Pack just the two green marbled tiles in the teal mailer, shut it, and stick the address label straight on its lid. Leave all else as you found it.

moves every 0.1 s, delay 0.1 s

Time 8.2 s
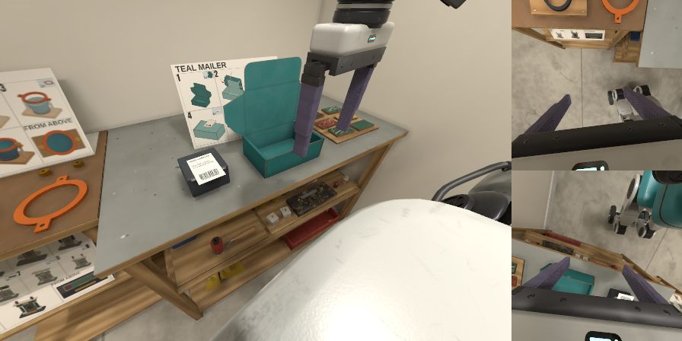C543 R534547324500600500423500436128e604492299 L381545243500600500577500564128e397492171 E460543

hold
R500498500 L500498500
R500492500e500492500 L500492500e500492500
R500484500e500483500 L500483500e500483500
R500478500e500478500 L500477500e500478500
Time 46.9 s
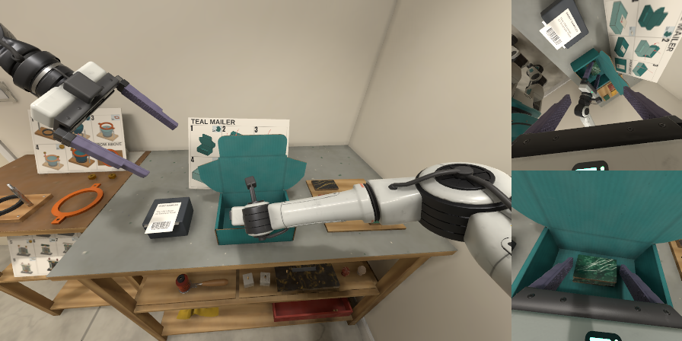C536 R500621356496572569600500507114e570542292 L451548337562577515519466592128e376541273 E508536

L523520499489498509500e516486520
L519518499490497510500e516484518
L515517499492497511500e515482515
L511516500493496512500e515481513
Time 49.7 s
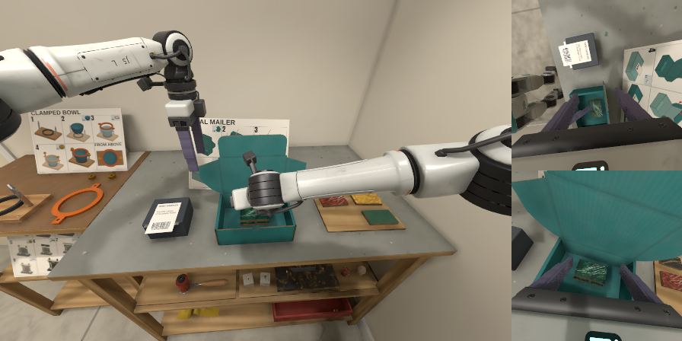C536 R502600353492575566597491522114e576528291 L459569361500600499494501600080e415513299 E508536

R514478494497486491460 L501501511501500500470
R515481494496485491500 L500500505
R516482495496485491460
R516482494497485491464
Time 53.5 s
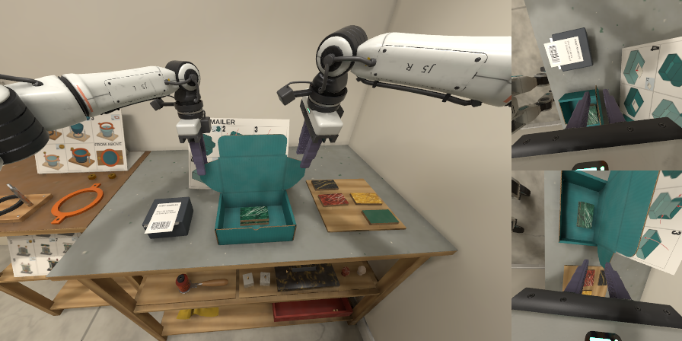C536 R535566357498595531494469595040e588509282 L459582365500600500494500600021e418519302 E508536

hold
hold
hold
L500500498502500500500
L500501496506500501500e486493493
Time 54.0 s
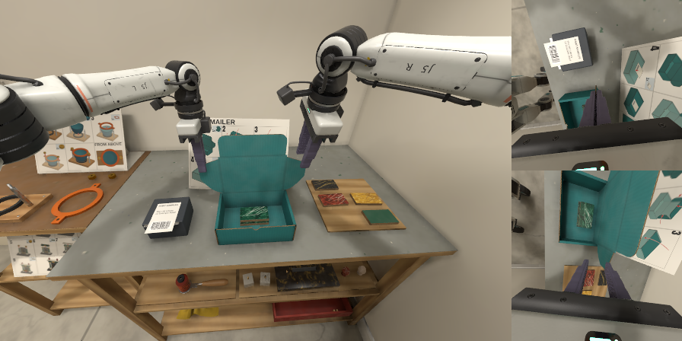C536 R535566357498595531494469595040e588509281 L459582365500600500494500600002e418519302 E508536

L500502492510500501500
L500503488513500501500
R497500500 L500503486514500501500
R491500500 L500503487514500501500
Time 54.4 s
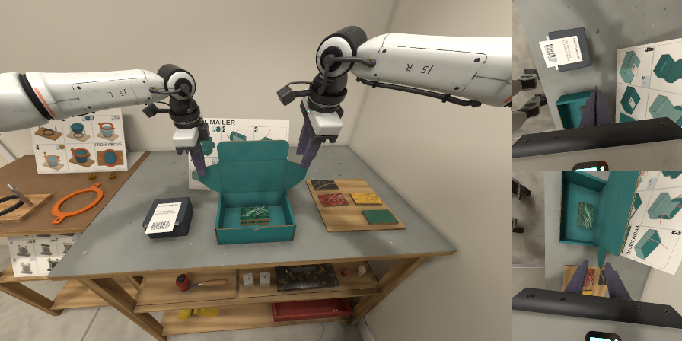C536 R535566357498595531494469595040e588509282 L459582361499598518494482598002e408516298 E508536

R482500499e487495503 L500503490511500501500
R473500498 L500501494505500500500
R473500498 L500500498501500500500
R480501499
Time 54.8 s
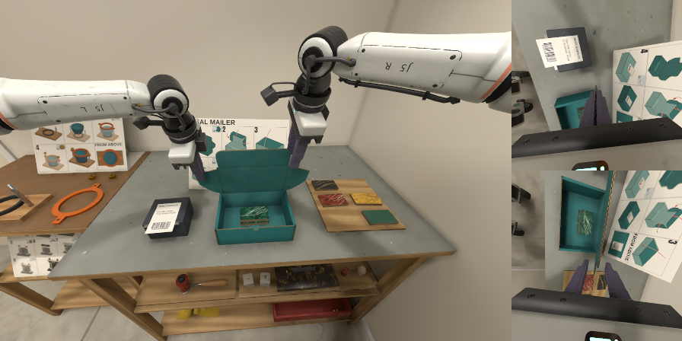C536 R526566356498595531494469595040e582508283 L460583357498595531493469595002e400516293 E508536

R489500499 L501501500
R495500499
hold
hold
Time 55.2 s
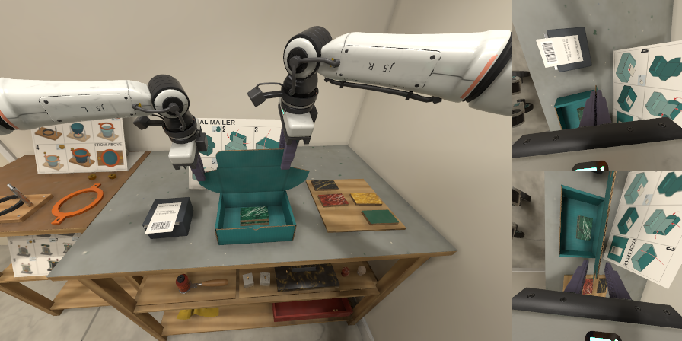C536 R522567356498595531494469595040e578508284 L460583357498595531493469595002e400516293 E508536

R500500500500500500460
hold
hold
hold
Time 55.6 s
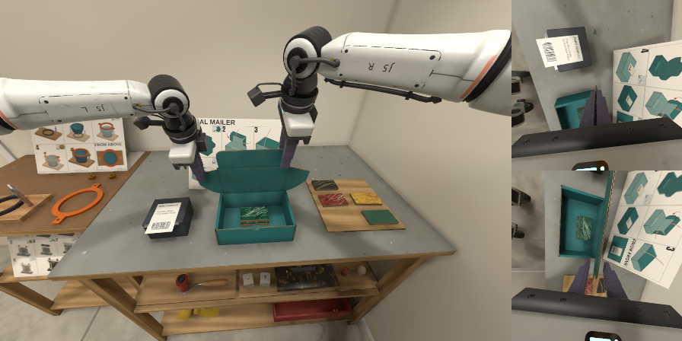C536 R521567356498595531494469595022e578508284 L460583357498595531493469595002e400516293 E508536

hold
hold
R500500500502499500500
R501500499505499500500
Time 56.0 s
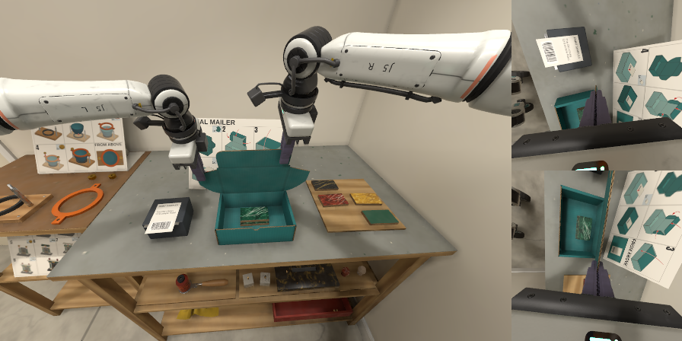C536 R521567356498595532494468595002e578508284 L460583357498595531493469595002e400516293 E508536

R501501499510500500500
R501501498514500501500
R501502497516500501500 L500500500
R501502497517500501500
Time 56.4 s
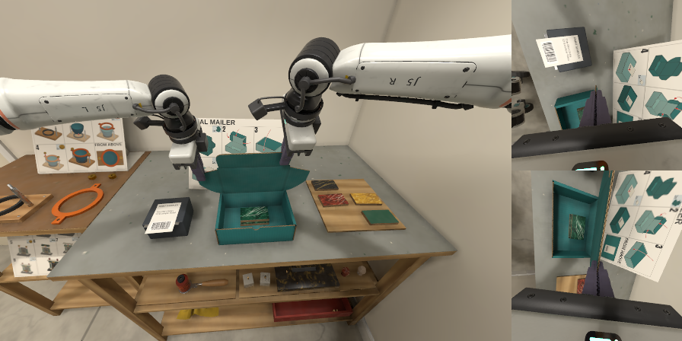C536 R522567355497588548495452588002e585506281 L460583357498595531494469595002e400515293 E508536

R501502497517500501500
R501502497517500500500
R501503498517500500500
R501503498517500500500e505500497
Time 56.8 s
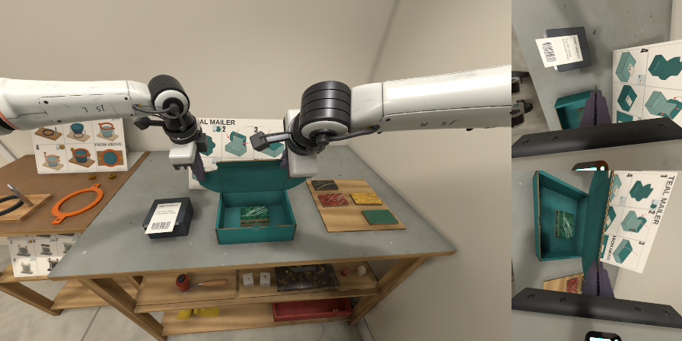C536 R522568353496572570496430572002e592504277 L460583357498595531494469595002e400515293 E508536

R501503498517500500500
R501503499517500500500
R501503499517500500500
R501504499517500500500
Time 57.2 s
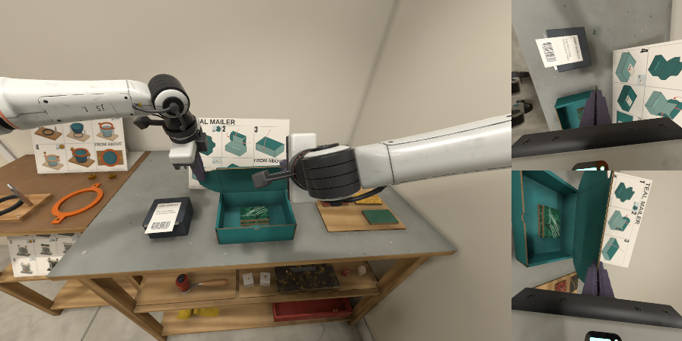C536 R522569352494550586497414550002e593506278 L460583357498595531494469595002e400515293 E508536

R501504499517500500500
R500504499517501501500e479500510
R497505497514500501538e453470505
R497504497510500500500e433453497
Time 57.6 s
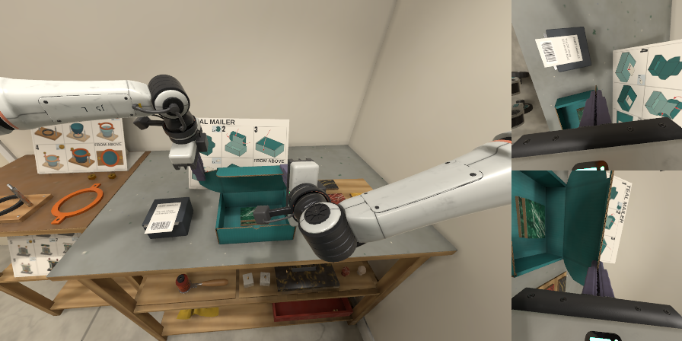C536 R522571352493525597499403525002e589512282 L460583357498595531494468595002e400515292 E508536

R501501500e445460490
R503499502496501499500e478473487
R504498502489501499500
R503497501484500498500e521483483
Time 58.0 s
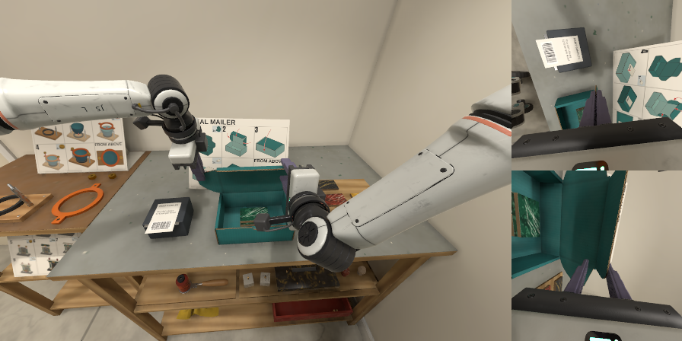C536 R522571352494523597498403523041e570496279 L460583357498595531494469595002e400515292 E508536

R503497501481500498500e530489484
R504498502481500499500e530495487
R508498503481500499500e528499489
R513499505481500499500e528503491
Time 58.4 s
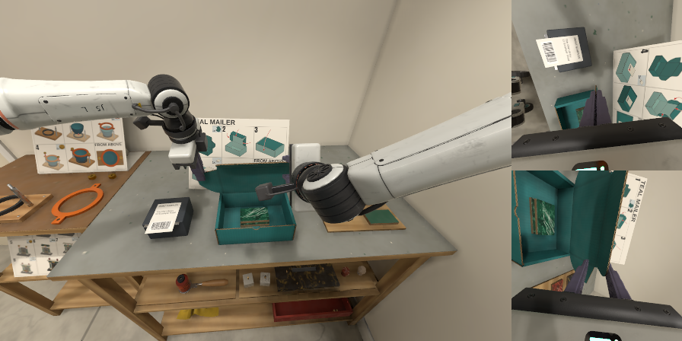C536 R524570353495549587497413549040e581491272 L460583357498595531493469595002e400515293 E508536

R517500506481499499500e522503492
R520501506481499499500e513500493
R520500506482500498500e508501496
R519501505482500498500e505506502
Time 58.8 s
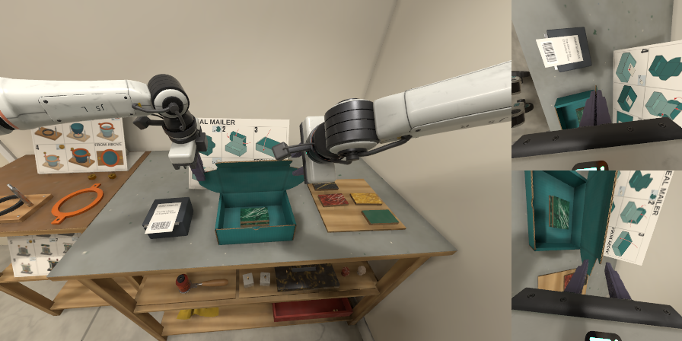C536 R532569356496572569495430572040e590491268 L460583357498595531493469595002e400515293 E508536

R517504505481500499500
R514506505481500499500
R511510505482500498500
R507513506484499498500
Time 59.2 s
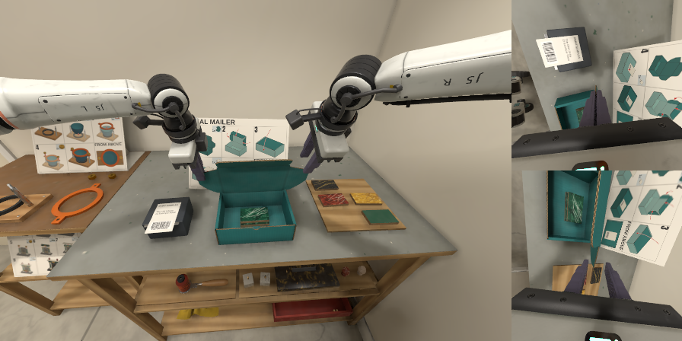C536 R539571358497589546495454588040e591496272 L460583357498595531493469595002e400515292 E508536

R504518507488499499500
R503523508493500500500
R501522507497500500500
R500517505
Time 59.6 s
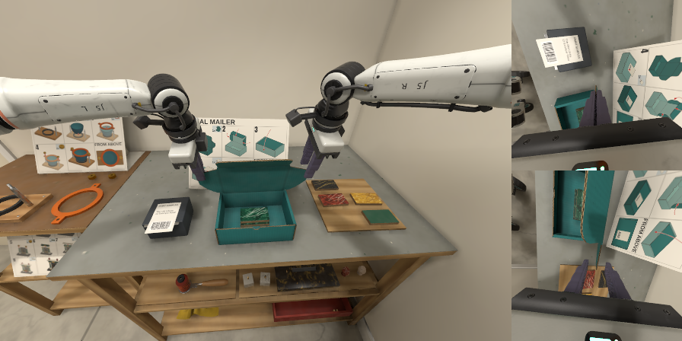C536 R541580361498595531493469595040e586504279 L460583357498595531493469595002e400515292 E508536

R500510504
hold
R500501500
R500500499500500500460
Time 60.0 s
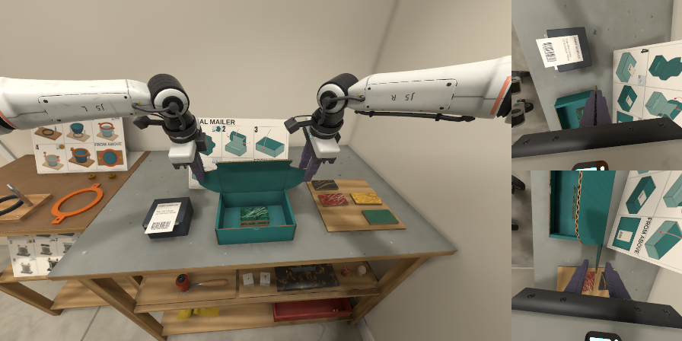C536 R541583362498595531493469595040e585507281 L460583357498595531493469595002e400515292 E508536

hold
R500500500
hold
hold
hold
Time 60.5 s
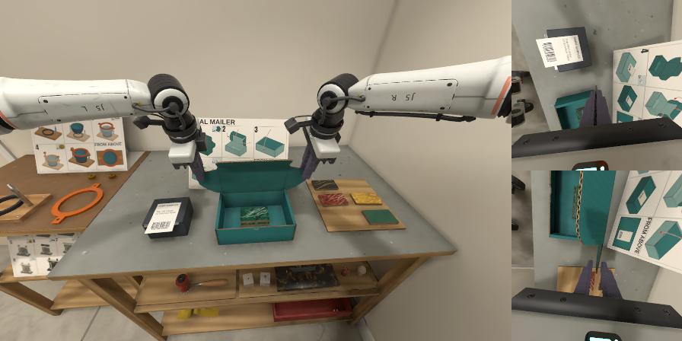C536 R541583362498595531493469595009e585507281 L460583357498595531493469595002e400515293 E508536

hold
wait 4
R499501499
hold
hold
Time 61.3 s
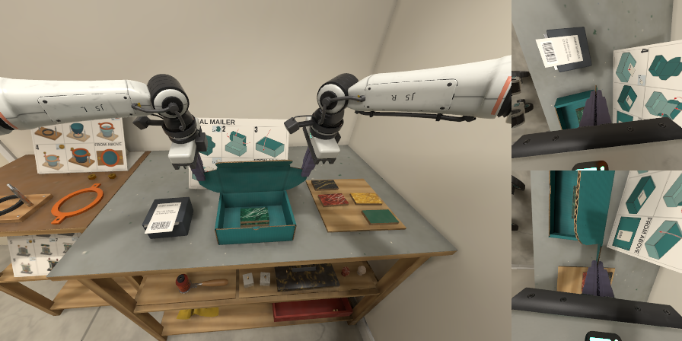C536 R541583362498595531494469595002e585507281 L460583357498595531494469595002e400515292 E508536

R499501500500500500500
L500500500500499500500
R499501498500504501500 L501500498500496499500
R499502496500508502500 L501501496500492498500
R499503494500512504500 L502502494501487496500
R499503492499516505500 L503502493501484495500
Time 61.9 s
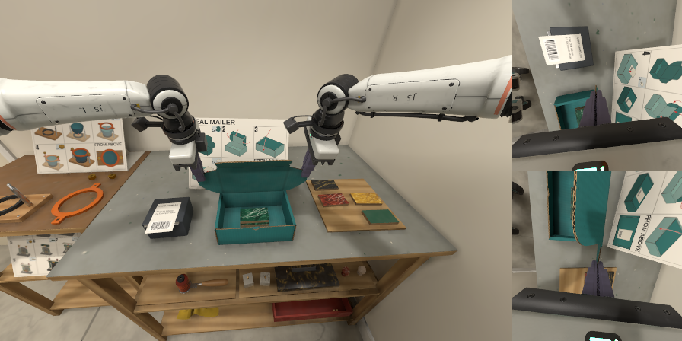C536 R541583361498595531500469595002e586506281 L460584356498595531487469594002e399516292 E508536

R498503491499518506500e499492496 L503502493500482495500
R497503491499518506500 L504503492500482494500
R496503491499518506500 L504503492500482494500
R496503492499518506500 L505502492500482494500e502496500
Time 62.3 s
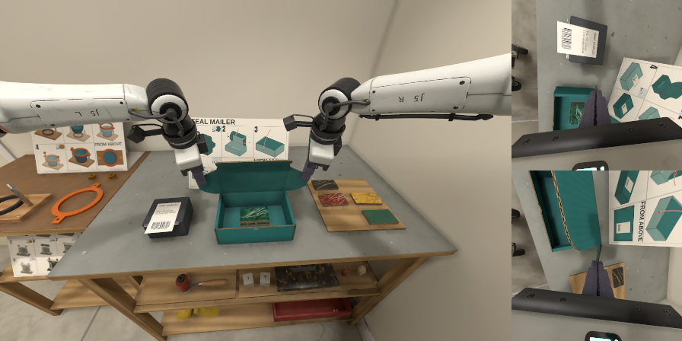C536 R540584358498595531527470592002e586503279 L461585353498595531461470587002e398516292 E508536

R496503493499518506500 L506502493500481494500
R495503493499518506500 L507502493500482494500
R494503493499518505500 L507503494500482494500
R494503493499518506500 L508502494500482494500
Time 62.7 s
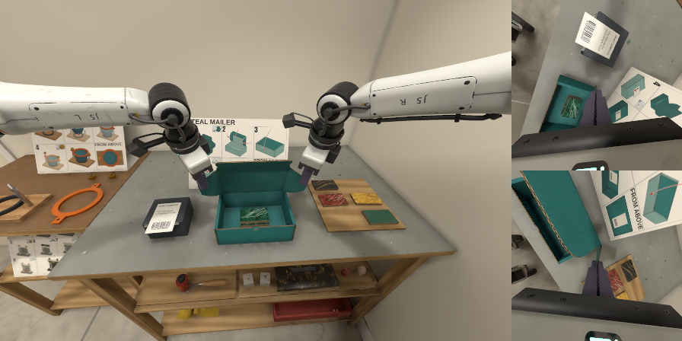C536 R538586355498595531554475581002e586501278 L463586350498595531436475572002e399515292 E508536

R494503493499518506500 L508502494500482494500
R493502494499518506500 L509502495500482494500
R493502495499518505500e499502502 L509502495500482494500
R492502495500518505500 L509502496500482494500
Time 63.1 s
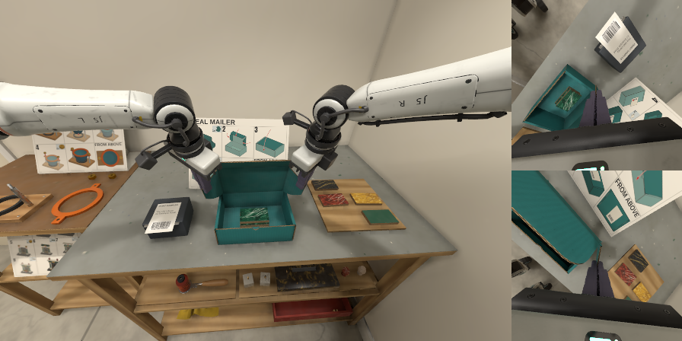C536 R536587352498595531576481562002e584499277 L466587347498595531416481551002e400515293 E508536

R492502495500518506500 L510502496501483494500
R492502496499517506500 L510501496500483494500
R492502497499517506500 L510501497500482494500e508496503
R491502497500518506500 L510501499501482494500
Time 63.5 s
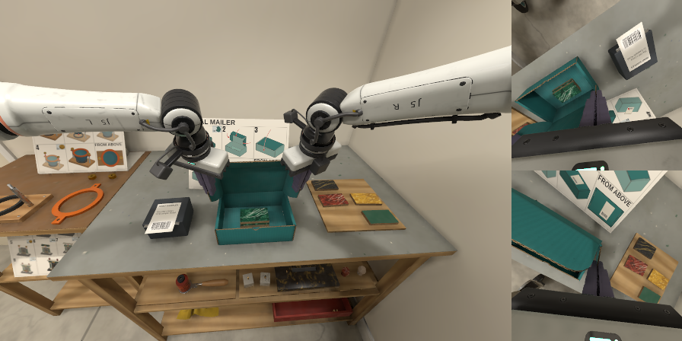C536 R532587350498595531591489539002e583499278 L469587345498595531404489526002e403515294 E508536

R491501497500518506500 L510501499501483494500
R491501498500517506500 L510501499501483494500
R491502498501517506500e498501501 L510502498502483494500
R492504497504516506500e501501500 L510504497505484495500
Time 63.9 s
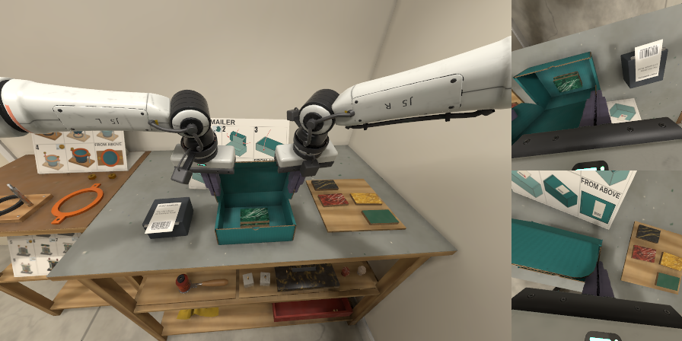C536 R529588348498595531599498513002e580497277 L473588345498595531400498499002e406514295 E508536

R494507495508513506500e503497497 L508507496508487496500
R496509494510510505500e505496496 L506509494511491497500
R498513492514505503500e507499497 L503513491514495499500
R501516490516502501500e511506501 L502516490517498500500
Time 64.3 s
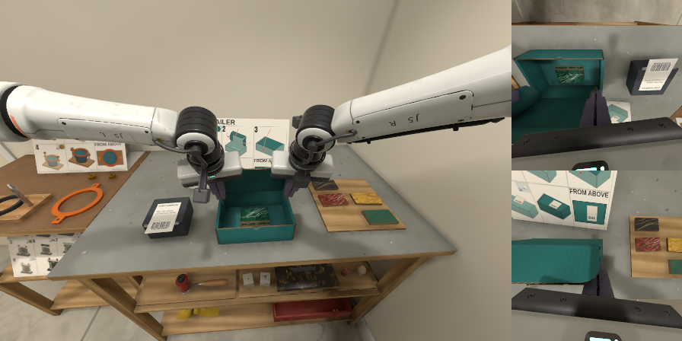C536 R526590346497590543599507492002e581496276 L476590343497590543402506479002e408513296 E508536

R501518490517500501500e514517507 L501517491518500501500
R501518492517500501500e515529512 L500518492517500502500
R500518494517500502500e509532514 L500518494517500501500
R500517496516500502500e502532515 L500518495517500501500
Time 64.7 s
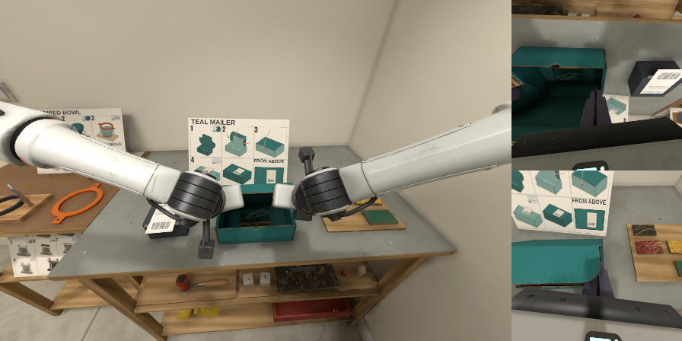C536 R526598342496575567599510494002e586503279 L477597339495575566403511481002e412516299 E508536

R499514497513500501500e497527513 L501515496514499501500
R499510498510500501538e496522510 L501511498510499500538
R499505499e497512505 L501506499505500500500
R499501500501500500500e499502501
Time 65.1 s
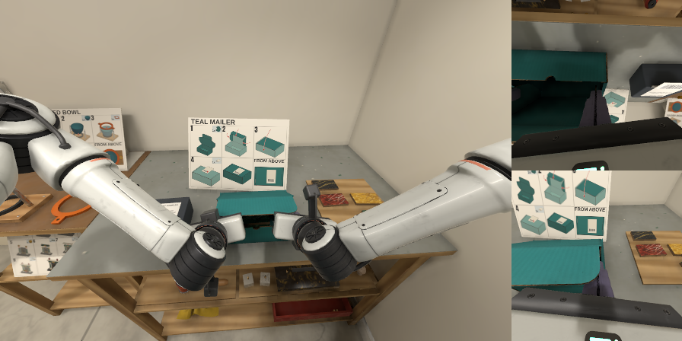C536 R526604340495558581599514496002e586516285 L477604337494558581403515483002e421525305 E508536

Re500498499
hold
hold
hold
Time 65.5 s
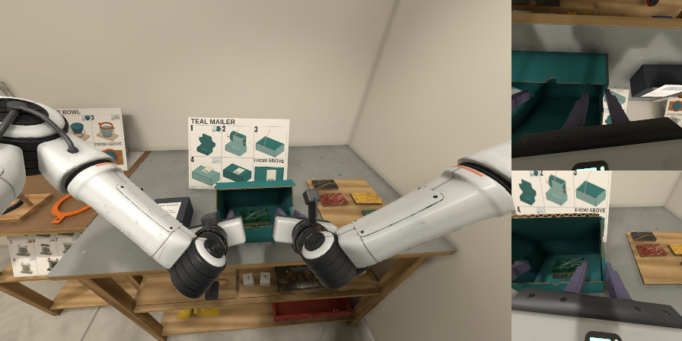C536 R526604340495557582599514497040e586516285 L477604337495557582402514483040e422525305 E508536

hold
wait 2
R501500501
hold
hold
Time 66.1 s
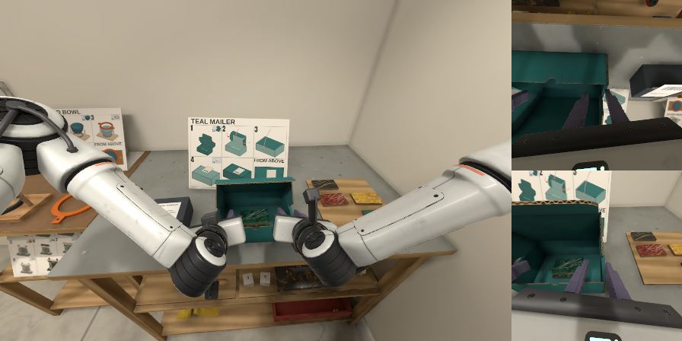C536 R526604341495557582599514496040e586516285 L477604337494557582402514483040e422525305 E508536

hold
R502493489498499499500 L499495492496501500500
R503486478496499499500 L498489483491502500500
R501476469495498498500e506471486 L496483475486502501500
R498468465493497497500e503461480 L492481473483502501500
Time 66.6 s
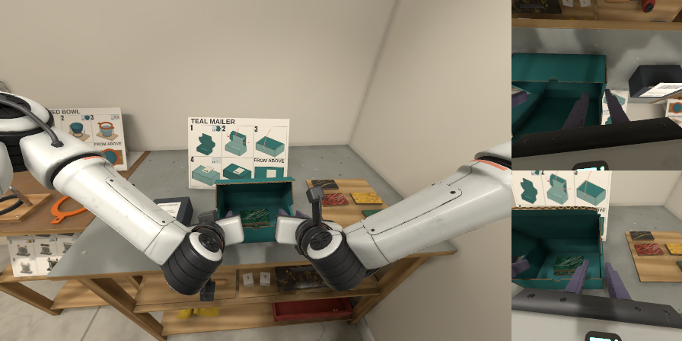C536 R527601336495560580599513497040e588512283 L477601334496563578402513484040e418522303 E508536

R493462470490497496500e501457474 L482482481481503501500
R487458478489497495500e498457471 L473484491481503501500
R481457487489497495500e494463473 L468486503481503500500
R476458495488497496514e490472479 L469487513481503500500
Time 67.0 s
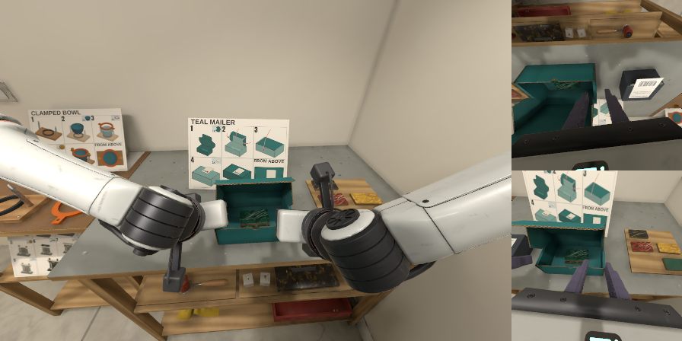C536 R524585323495570571600507500040e589494272 L469594326497581558401507485040e401513292 E508536

R472461506488496496500 L478490527483503500500
R471465514490496496500 L487492538484503500500
R477475513492497497500 L493494546485503501500
R484484509494498499500 L497494549486502501500
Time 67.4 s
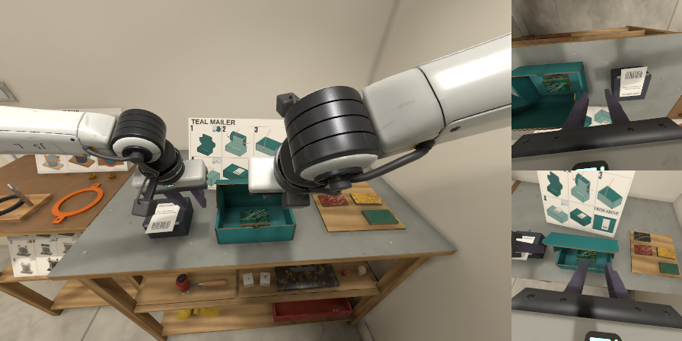C536 R512567325496581559600501505040e583486267 L459589337500594534401504488040e391514285 E508536

R493492505 L501495548487502501500
L505496545488503501540e542502528
L517499536490502500540e548503527
L530503527492501500540
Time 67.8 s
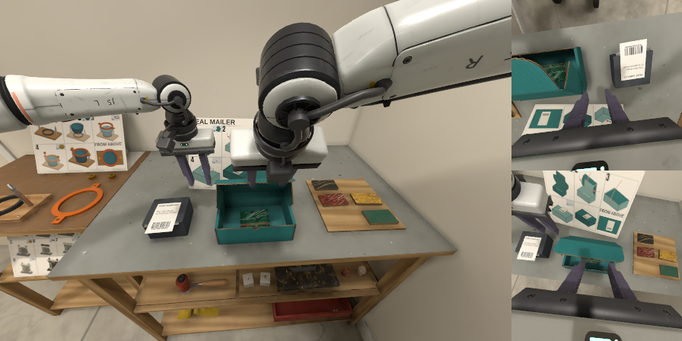C536 R508563327496584554600500507054e579486269 L459586357500599513400501491040e406515296 E508536

L542508518495501501536
L550512511497501501500
L551516505498501501500
L547518502498501501500
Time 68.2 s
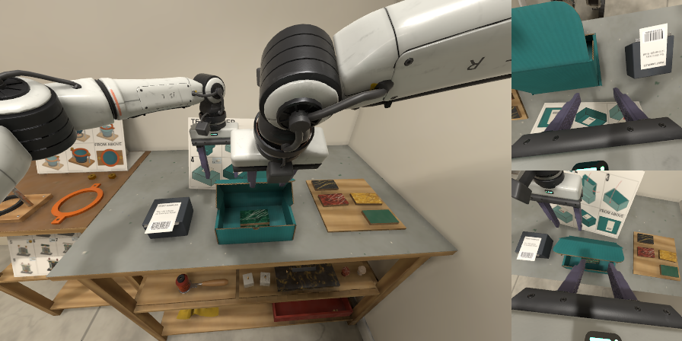C536 R508563327496584554600500506054e579486269 L477589366500600502400501493081e430520305 E508536

L535515500
L522510499
R499500500 L510505499
R499500500500500499500 L503502500
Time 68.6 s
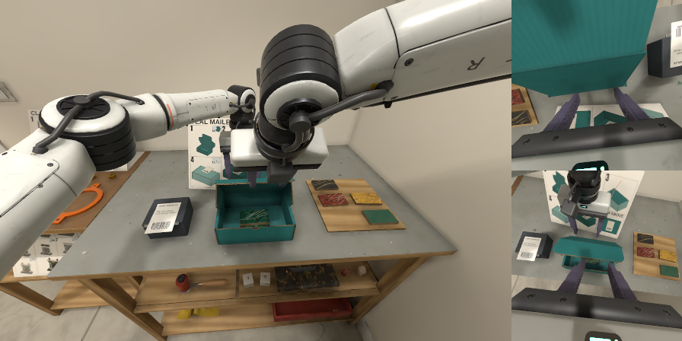C536 R508563327496584554600500507054e579486268 L493596366499600500400499494083e446525307 E508536

hold
hold
R500502503 L500500499
R499504506 L500501498
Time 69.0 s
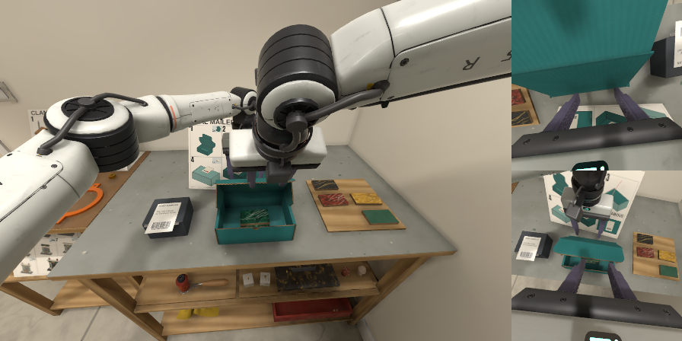C536 R508563327497584554600499507054e579486269 L493596366500600500400500494083e447525307 E508536

R499507510 L500503497
R499509512 L500504496
R499508509 L500503497
R499507504 L499502497
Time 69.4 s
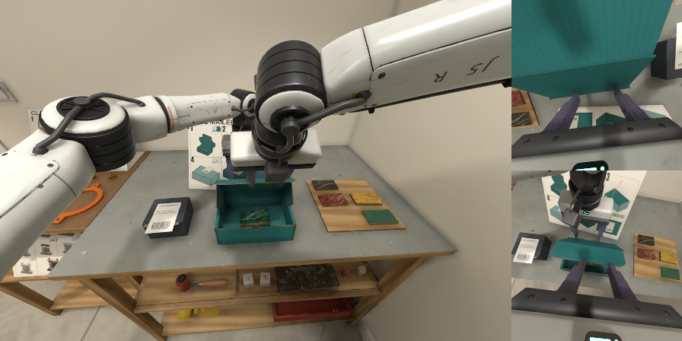C536 R508565331497584554600499506054e578488271 L494597365500600500400500494083e445525308 E508536

R500506501 L499501498
R501507498501500500500
R501511496 L501501499
R501515494502500500500
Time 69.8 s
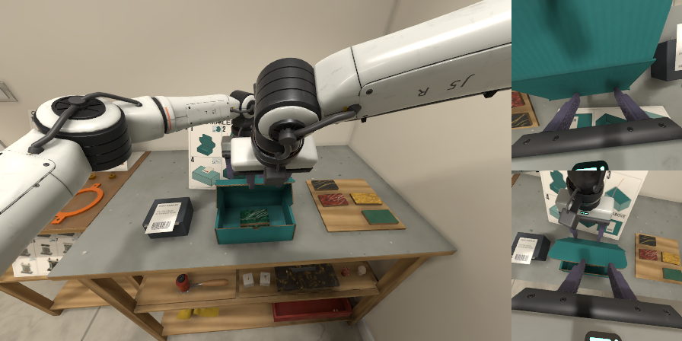C536 R507568332497584555600499507054e577489272 L493598364500600501400500493083e444525308 E508536

R501518493
R501521493502500500500 L500502498
R501522495503500500500e493501503 L500502498
R500523497503500500500e491502504 L500502498
